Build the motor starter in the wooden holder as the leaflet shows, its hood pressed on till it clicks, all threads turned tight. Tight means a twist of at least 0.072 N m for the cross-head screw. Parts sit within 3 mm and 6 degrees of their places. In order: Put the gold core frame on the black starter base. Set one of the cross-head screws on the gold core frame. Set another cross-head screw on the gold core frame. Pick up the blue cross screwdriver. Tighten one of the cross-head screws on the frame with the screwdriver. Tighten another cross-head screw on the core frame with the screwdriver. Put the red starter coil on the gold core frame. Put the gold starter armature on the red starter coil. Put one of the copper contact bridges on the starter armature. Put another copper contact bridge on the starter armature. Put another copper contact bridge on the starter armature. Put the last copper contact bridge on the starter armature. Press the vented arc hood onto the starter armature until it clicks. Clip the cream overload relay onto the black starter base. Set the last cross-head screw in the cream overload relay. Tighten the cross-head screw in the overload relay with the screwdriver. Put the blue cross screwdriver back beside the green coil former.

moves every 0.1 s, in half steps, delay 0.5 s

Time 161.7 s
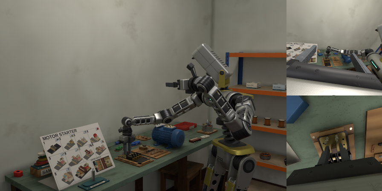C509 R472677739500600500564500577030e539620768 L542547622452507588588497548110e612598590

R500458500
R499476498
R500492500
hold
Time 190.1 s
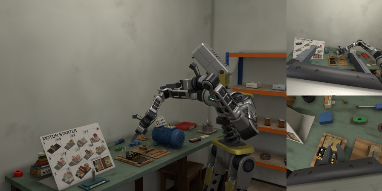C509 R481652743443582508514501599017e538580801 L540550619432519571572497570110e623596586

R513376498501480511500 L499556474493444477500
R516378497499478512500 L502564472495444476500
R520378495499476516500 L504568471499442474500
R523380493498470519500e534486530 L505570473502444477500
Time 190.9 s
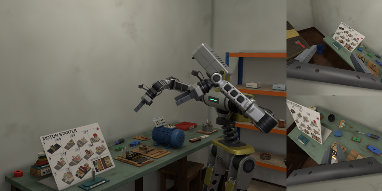C509 R488596742429569488483500599017e551567815 L540574607416554491489499599110e636588583

hold
R500502500
L500500500
hold
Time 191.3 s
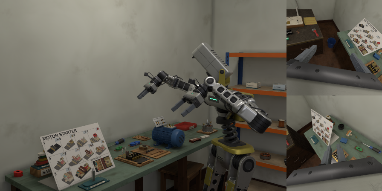C509 R492582741426561474467500594017e558567821 L540582605426561473467500594110e631588584

B503500500
B511500501
B522500503
B534500504
B544500505
B553500506
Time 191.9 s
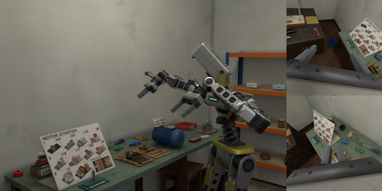C509 R492582741426562474467500594017e558567821 L540582605426561474467500594110e630588584

B560501508
B564501508
B566501508
B567500508
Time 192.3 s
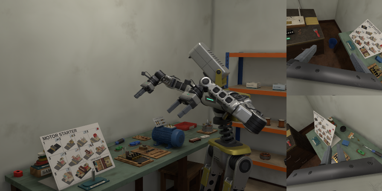C509 R479582735426561473466500594017e544567816 L529582599426561473466500594110e619588579

B565500508
B560500508
B554501507
B546501506
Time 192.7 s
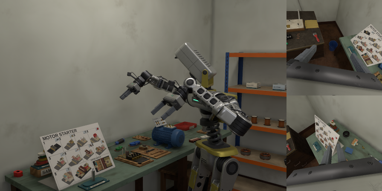C509 R453582722427562471464500593017e517567804 L507582587427561471464500593110e597588570

B536500504
B525500503
B513500502
B504500499
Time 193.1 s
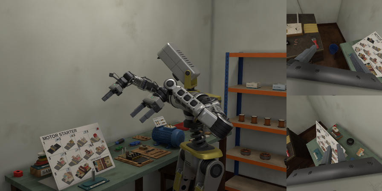C509 R428582709427562469462500592017e490567793 L485582576427562470461500592110e576588560

B499500492
B499500483
B499500473
R499500503 B499500464
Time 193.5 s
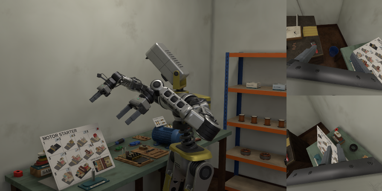C509 R417582703428562469461500592017e479567787 L475582570428562469461500592110e567588556

L498500501 B499500456
B499500449
L498500501 B499500442
L498500501 B499500435
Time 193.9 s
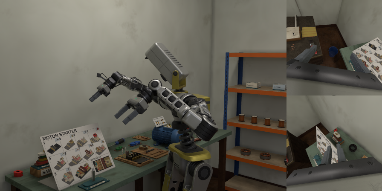C509 R419582710426562472465500594017e484567791 L471582574426561472465500594110e561588556

R501500502 B498500429
L500500503 B498500425
R501500502 B498500422
B498500419
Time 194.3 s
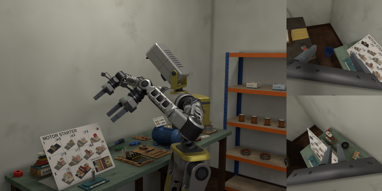C509 R424582728423562481477500597017e501567801 L458582587423561481477500597110e542588557

B498500417
B497501416
B497501417
B498500418
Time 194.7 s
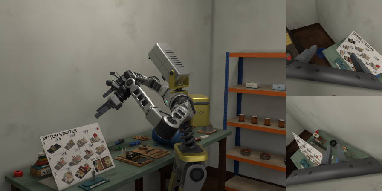C509 R439582760421562500501500600017e528567812 L438582615421561500501500600110e515588565

B498500421
B498500424
B498500428
B498500434
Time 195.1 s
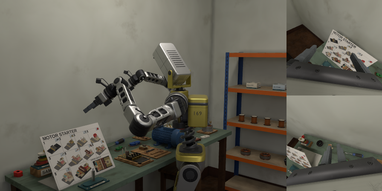C509 R458582785423562517522501597017e562567816 L426582643423562517522500597110e488588580

B498500440
B499500447
L500500498 B499500454
R498500500 B499500463
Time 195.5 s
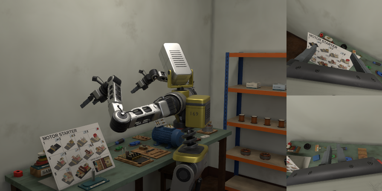C509 R488582808430561536547501589017e592567813 L421582679430561537547500589110e466588599

L500500498 B499500471
R498500498 B499500480
L498500498 B500500490
R496500500
